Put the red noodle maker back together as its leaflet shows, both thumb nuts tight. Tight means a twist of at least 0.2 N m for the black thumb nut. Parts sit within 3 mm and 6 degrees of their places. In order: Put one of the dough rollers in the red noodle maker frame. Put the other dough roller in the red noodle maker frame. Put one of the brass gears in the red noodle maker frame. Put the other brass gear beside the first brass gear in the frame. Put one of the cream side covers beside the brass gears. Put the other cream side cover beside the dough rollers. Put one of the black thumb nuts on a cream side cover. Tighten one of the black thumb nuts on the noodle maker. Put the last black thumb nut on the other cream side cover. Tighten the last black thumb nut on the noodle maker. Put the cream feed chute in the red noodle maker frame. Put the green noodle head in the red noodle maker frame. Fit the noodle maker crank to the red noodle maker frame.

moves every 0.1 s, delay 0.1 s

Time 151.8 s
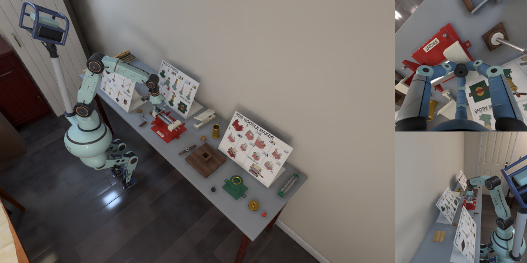C549 R426809576501600501542499591023t500481646i517509646m483510646e344715582

R500499499500552500500
R500499499500552500500
R500500499500551500500
R500500499501551500500
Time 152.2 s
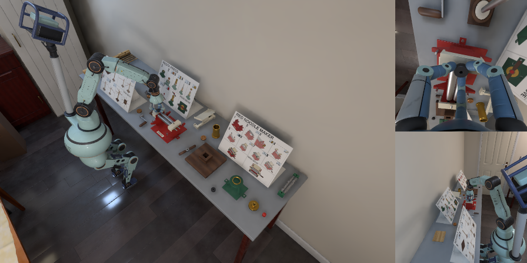C549 R426809576501600500594499534023t500481645i517509646m484510646e344715582

R500499499501551500500
R500499499500553500500
R500500500500552500500
R499500500500551500500
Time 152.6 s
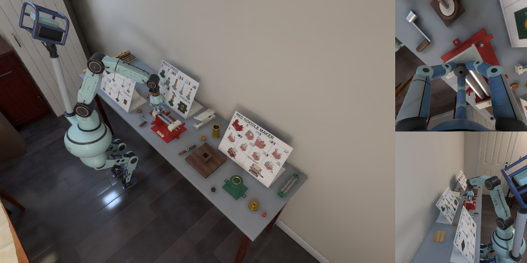C549 R426809576500600500591500458023t500481646i517509646m484510646e345716582

R499499499500551500500
R500499499500551500500i489497496m508493496
R500500500500552500500
R499500500500551500500
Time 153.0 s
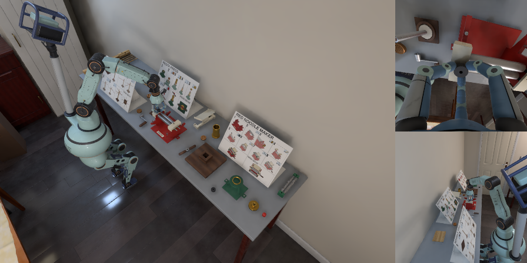C549 R426809576499600500534500406023t500480646i517509646m484510646e345716582

R499500500500551500500
R499500500500552500500
R499500500500551500500
R499500500500551500500
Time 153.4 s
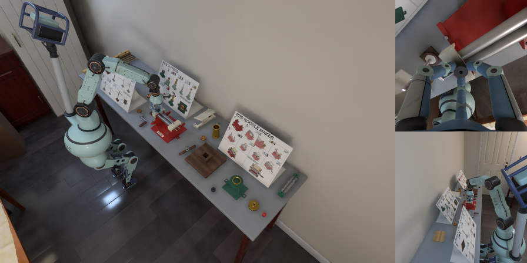C549 R426809576499600501458500409023t500480646i517509646m484510646e345716581

R499500500500551500500
R500500500500552500500
R500500500500548500500
R500500500500530500500
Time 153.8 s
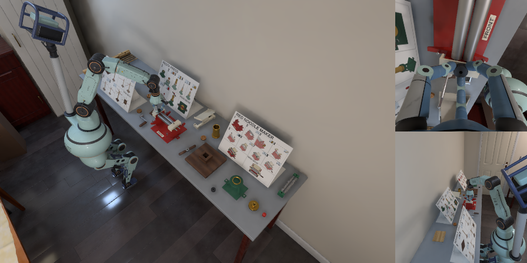C549 R426809576500600501404500474023t500480646i516509646m483510646e345716581

R500500500500511500500
Rt500505498i492497496m507495496
Rt500504499i493498497m506496497
Rt500503499i495499498m504497498
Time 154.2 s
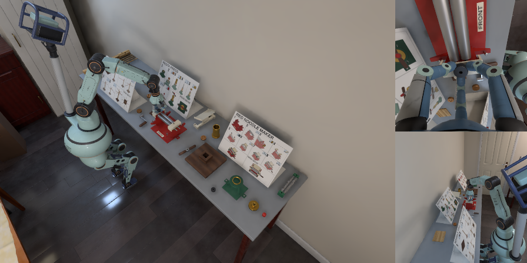C549 R426809576500600501400500492023t500480646i516509646m483510646e345716581

R500500500500498500500t500501499i498500499m502499499
R500500500500497500500t500499500i501500500m499500500
R500500500500495500500t500497500i503501500m498501500
R500500500500490500500t500496500i504502500m497502500
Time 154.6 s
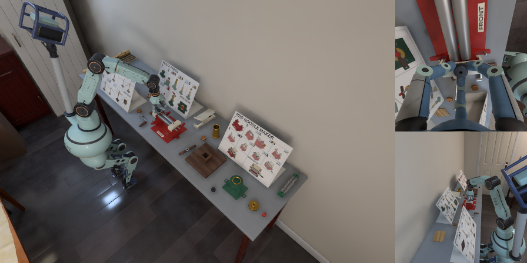C549 R426809575500600501401500488025t500479646i517510646m482510646e345716581

R500500500500473500500m497502500
R500500500500456500500i503502500
R500499500500449500500t500498500i503502500m498501500
R500499500500449500500m498501500
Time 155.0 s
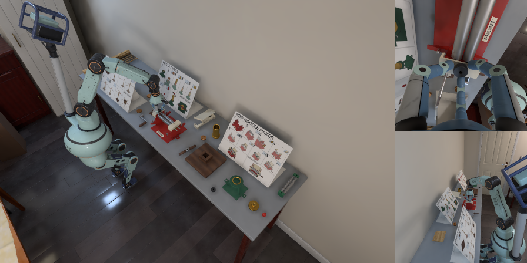C549 R426809575499600501418500443033t500475646i521512646m479512646e345716581

R500500500500449500500t500499501
R500500500500448500500t500499501
R500500500500448500500
R500499500500449500500
